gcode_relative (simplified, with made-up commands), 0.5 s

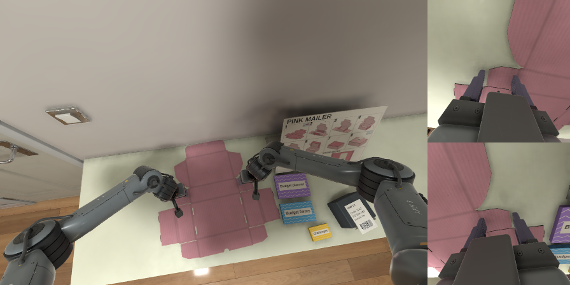R 364 -201 28, -1 6 -100, -5 -100 -6, 60. L 364 116 28, 0 -6 -100, 5 -100 6, 60. Base. Head -12 68. Camera 216 -12 927, 37 -8 -92, -21 -98 0

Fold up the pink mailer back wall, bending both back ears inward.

T1 G91 G1 X-0.2 Y1.1 Z-13.5
T2 G91 G1 X0.4 Y-4.6 Z-13.6
